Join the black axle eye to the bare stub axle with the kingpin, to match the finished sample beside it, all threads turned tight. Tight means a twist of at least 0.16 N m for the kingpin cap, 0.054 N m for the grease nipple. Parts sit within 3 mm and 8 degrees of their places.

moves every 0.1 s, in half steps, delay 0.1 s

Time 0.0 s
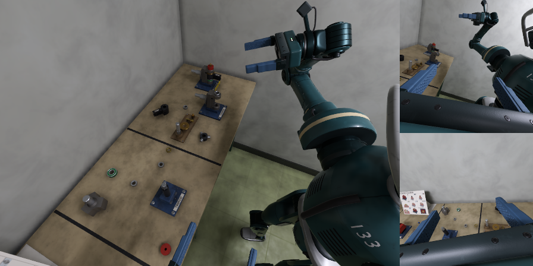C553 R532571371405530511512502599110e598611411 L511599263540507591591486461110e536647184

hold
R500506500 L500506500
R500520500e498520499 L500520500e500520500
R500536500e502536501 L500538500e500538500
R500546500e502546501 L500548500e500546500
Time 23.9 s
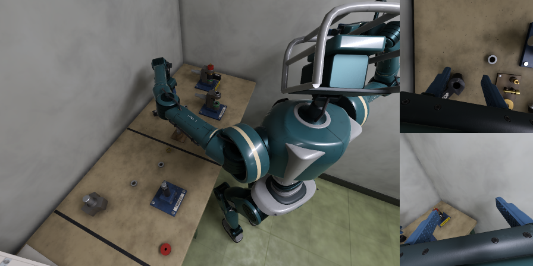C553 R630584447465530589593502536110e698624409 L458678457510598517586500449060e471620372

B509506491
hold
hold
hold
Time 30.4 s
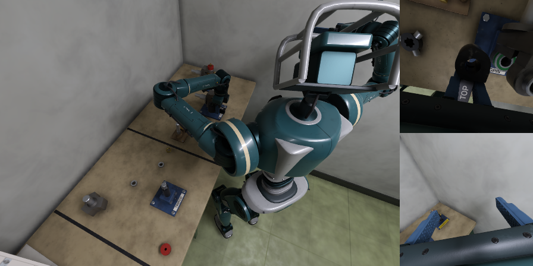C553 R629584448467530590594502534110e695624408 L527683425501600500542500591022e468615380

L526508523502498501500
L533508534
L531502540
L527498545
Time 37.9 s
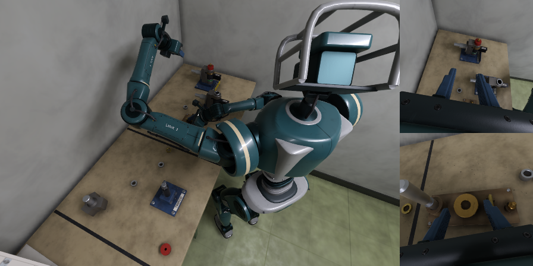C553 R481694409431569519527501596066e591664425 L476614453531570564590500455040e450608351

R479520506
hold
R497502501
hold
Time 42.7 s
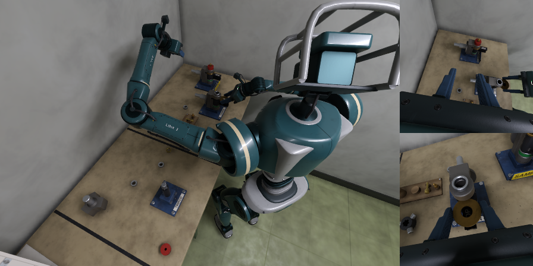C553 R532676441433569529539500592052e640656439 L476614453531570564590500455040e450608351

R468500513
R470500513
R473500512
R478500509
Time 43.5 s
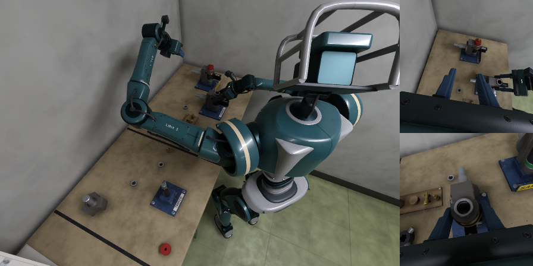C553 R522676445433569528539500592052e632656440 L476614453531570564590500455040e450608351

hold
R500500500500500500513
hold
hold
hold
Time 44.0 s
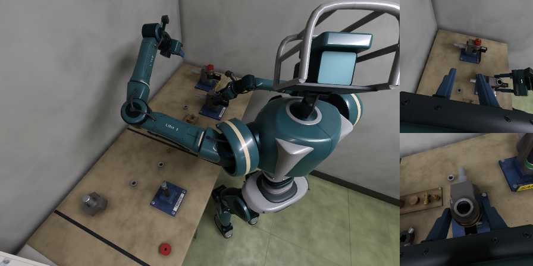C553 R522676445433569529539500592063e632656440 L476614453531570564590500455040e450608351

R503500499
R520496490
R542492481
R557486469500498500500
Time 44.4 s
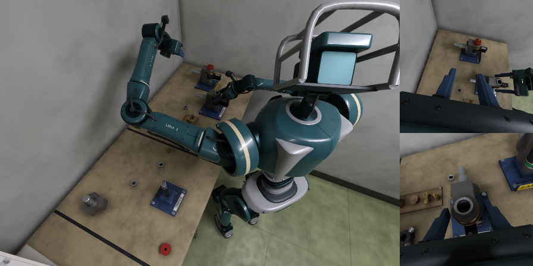C553 R524675445433569529539500592065e633656440 L476614453531570564590500455040e450608351

R557482456500494500494
R532474437500488500500
R496468423500486500490e480488510
R460468417499484497500
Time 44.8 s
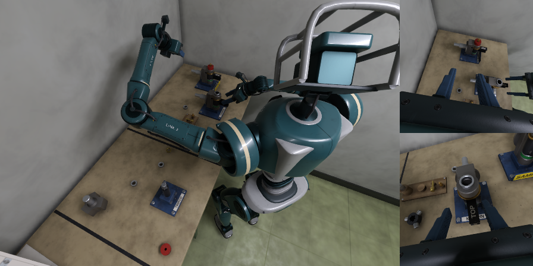C553 R534670433431568525534500594055e641654440 L477614453531570564590500455040e450608351

R438474416499484497496
R423478421500484500500
R417482428500484500495
R412488430500482500500
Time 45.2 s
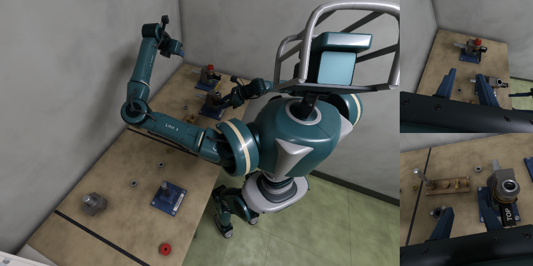C553 R521665416429569517523500597046e619654441 L476614453531570564590500455040e450608351

R407492433500482500500
R404496440500484500500
R402500446500484500500
R401504456499484502500
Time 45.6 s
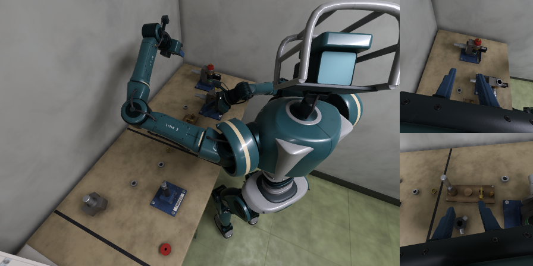C553 R504664404429569509512499599045e603653438 L476614453531570564590500455040e450608351

R403510463499484502500
R417512476499486502500
R439510488499490502500
R467506497
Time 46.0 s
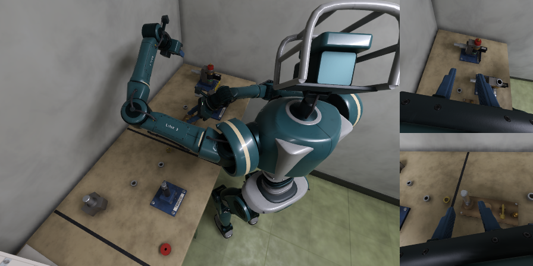C553 R483665395428569500500500600045e585651429 L476614453531570564590500455040e450608351

R489502501500498500500
hold
hold
hold
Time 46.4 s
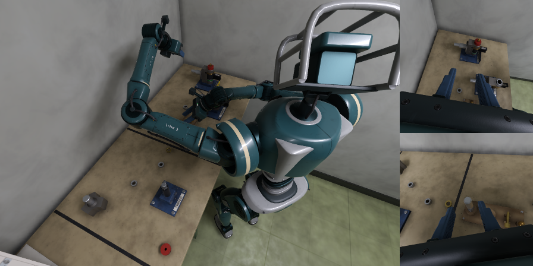C553 R480666394428569499499500600045e585650429 L476614453531570564590500455040e450608351

hold
R483516501
R468530502500502500495
R460536501
R464532501
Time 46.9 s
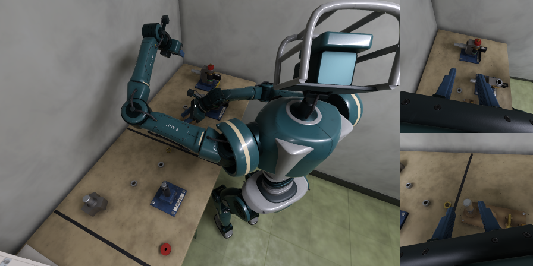C553 R476670395428569500499500600040e582651426 L476614453531570564590500455040e450608351

R473526499
R483518501
R491508501
hold
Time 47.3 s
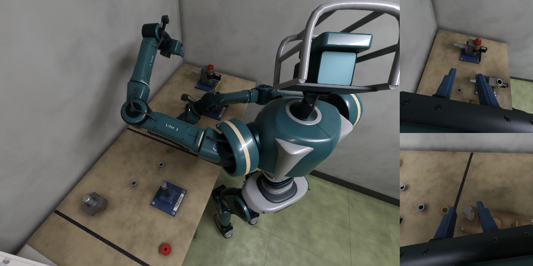C553 R471675395428569500500500600040e579652423 L476614453531570564590500455040e450608351

hold
R500500500500500500460
hold
hold
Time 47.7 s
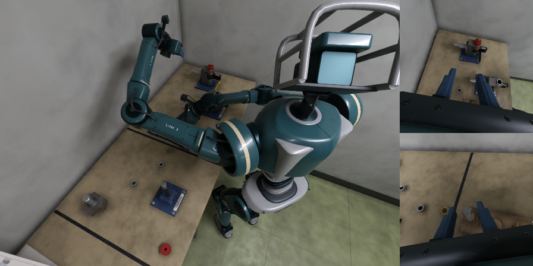C553 R471675395428569500500500600033e579652423 L476614453531570564590500455040e450608351

hold
hold
hold
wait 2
R500476500
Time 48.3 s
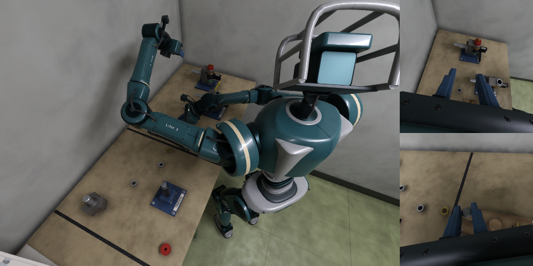C553 R471675395428569500500500600019e579652423 L476614453531570564590500455040e450608351

R500450500
R501430498
R502424501
R514420509499506502500
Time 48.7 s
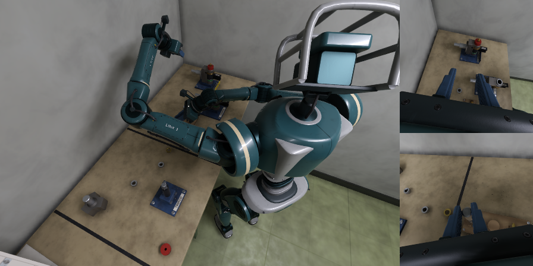C553 R471665395428569500500500600019e577646425 L476614453531570564590500455040e450608351

R528420522499514502500
R554434541500518500500
R574452555500520500500
R588464565500522500500
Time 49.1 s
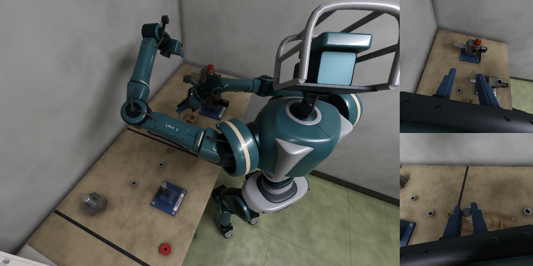C553 R479650401428569507509500600019e582641431 L476614453531570564590500455040e450608351

R590468566500522500500
R590470566500522500500
R590472566500522500500
R590470566500522500500
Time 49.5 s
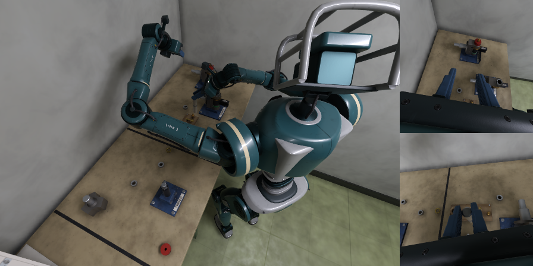C553 R497643415430569518525500597019e596640440 L476614453531570564590500455040e450608351

R586468563500522500500
R571470553500518500500
R552478539500514500500
R528488522
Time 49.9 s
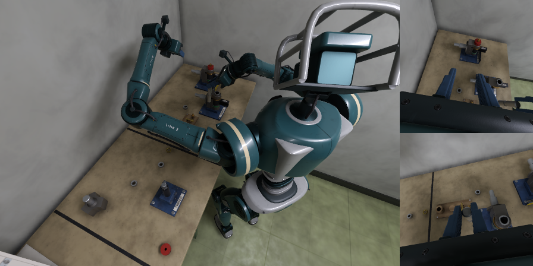C553 R512638426433569527537500593019e606638444 L476614453531570564590500455040e450608351

hold
hold
hold
hold
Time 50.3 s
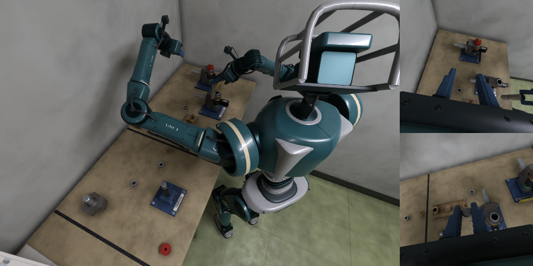C553 R516636429434569529540500592019e609638445 L476614453531570564590500455040e450608351

R509502518
R518504535
R525506551502500501500
R528508556
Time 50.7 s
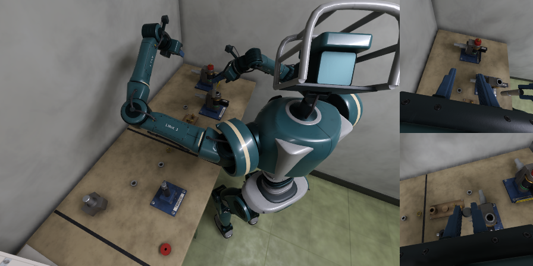C553 R518637434434569529540500592019e612638445 L476614453531570564590500455040e450608351

R526508553
R521508543
R512512527
R506516515 L500500500
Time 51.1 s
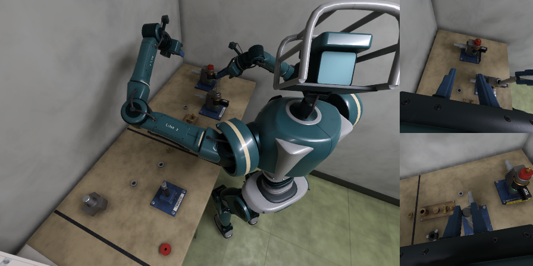C553 R522639444434569529540500592019e621640446 L476614453531570564590500455040e450608351

R503520505
R502518501
R501510498
hold
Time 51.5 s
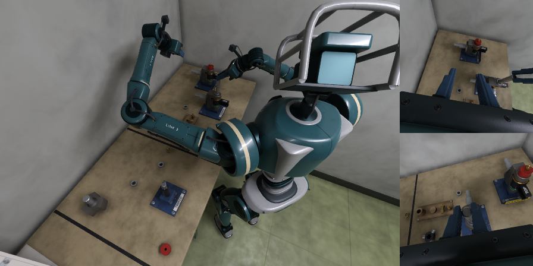C553 R523643445434569529540500592019e623643445 L476614453531570564590500455040e450608351

hold
hold
R500516500
R500536500
R502550501
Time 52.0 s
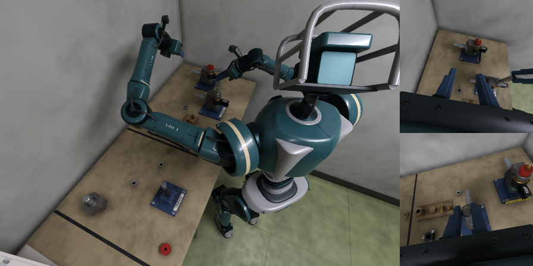C553 R523646445434569529540500592019e624645445 L476614453531570564590500455040e450608351

R502552501
R500554500
R500552500
R500542500
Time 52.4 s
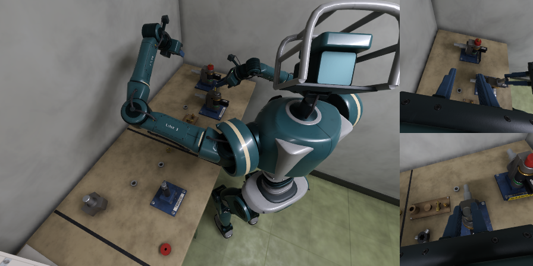C553 R523655445433569529540500592019e627650443 L476614453531570564590500455040e450608351

R502534501
R502526501
R502522501
R502514501501500498500
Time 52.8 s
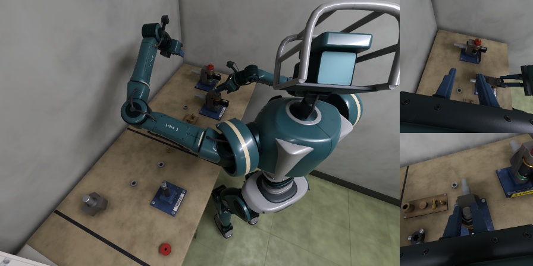C553 R522664445433569529540500592019e629655441 L476614453531570564590500455040e450608351

hold
hold
R502498501500500500513
hold
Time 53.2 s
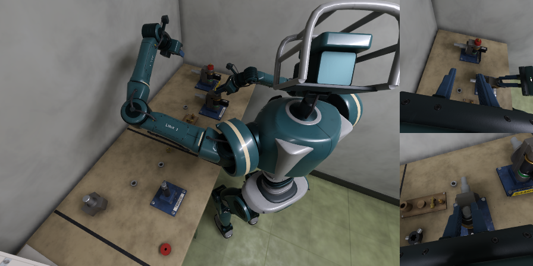C553 R522665445434569529540500592020e629655441 L476614453531570564590500455040e450608351

hold
hold
R501498498
R511482493
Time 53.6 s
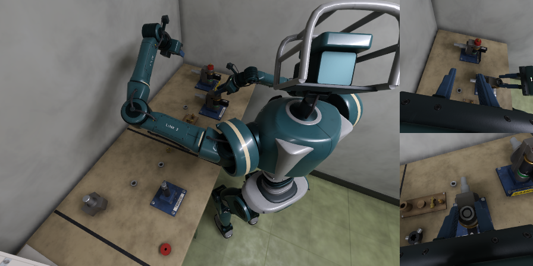C553 R523665445434569529540500592032e629655441 L476614453531570564590500455040e450608351

R519462487499500497500
R513456479497500495500
R494466466496500492500
R467494455494500487500
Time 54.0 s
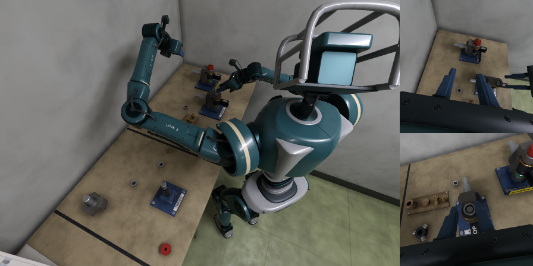C553 R525658442435571528540500592032e629652442 L477614453531570564590500455040e450608351

R441524449492500485500
R431548447492500485500
R433562450492500485500
R438570452493500483500
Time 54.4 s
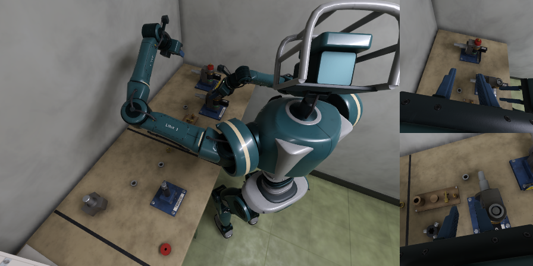C553 R514664431443578525540500592032e613650442 L476614453531570564590500455040e450608351

R441574455493500483500
R443578456492500485500
R449578457492500487500
R462564464494500487500
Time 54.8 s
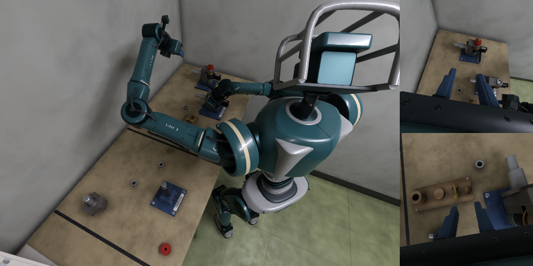C553 R501680421453586521540500592032e598653435 L476614453531570564590500455040e450608351

R473546474497500491500
R486524487
R495508496498500499500
hold
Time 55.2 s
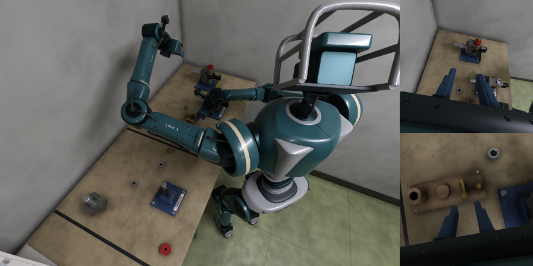C553 R496688417458589518540500592032e590656430 L476614453531570564590500455040e450608351

hold
R491518503
R480538508501498503500
R477548511
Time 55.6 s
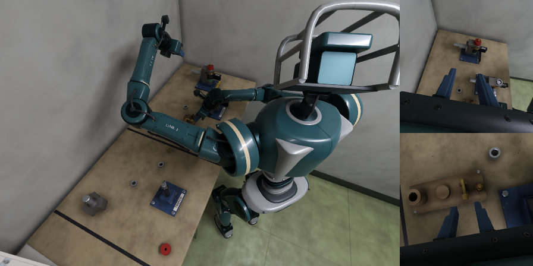C553 R494692417458589518539500592032e589657429 L476614453531570564590500455040e450608351

R480544510
R484534505
R488522504
hold
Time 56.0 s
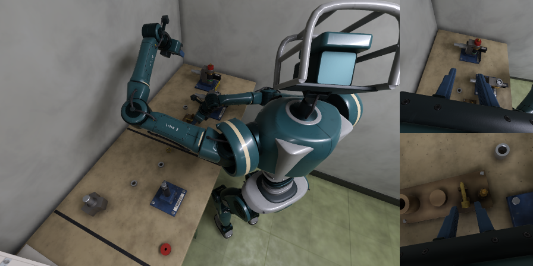C553 R491698419457589518539500592032e588658427 L476614453531570564590500455040e450608351

R499504502
hold
R500500500500500500468
hold
hold
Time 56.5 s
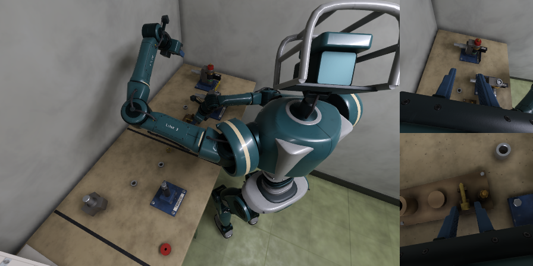C553 R491699419457589518539500592027e588659426 L476614453531570564590500455040e450608351

hold
hold
hold
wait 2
R503480499500496500500
